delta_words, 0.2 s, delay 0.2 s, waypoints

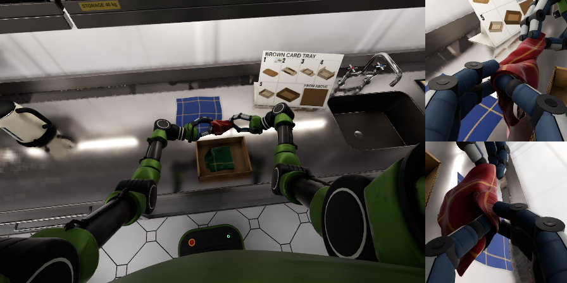R 94 772 535, -94 18 29, 0 -85 53, 0, tips 0 -8 146, 12 5 148, -12 5 148. L -11 775 530, 76 21 62, 57 24 -78, 0, tips 0 6 147, 12 -5 148, -12 -5 148. Base. Camera 928, 0 88 48, 100 0 0

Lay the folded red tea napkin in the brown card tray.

R right 4 down 17 near 28 tipaway 2 ccw 2 tipright 1t500512495i500490496m500489495 L right 4 down 17 near 28 tipaway 2 cw 4 tipleft 1t500488495i500510496m500510496 B500500500
